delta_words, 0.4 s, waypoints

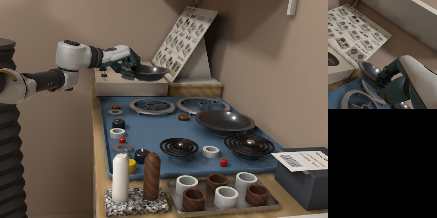R -82 240 1071, 58 72 38, 59 -70 41, 0, tips 15 38 123, 24 52 125, 6 53 125, -10 43 56, -22 42 51. Base. Camera 369, 2 32 95, 100 -6 0

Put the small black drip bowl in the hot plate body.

R left 14 up 14 away 113 ccw 26 open 1t500509497i498494497m499495498r500500500l500500500 B500500500
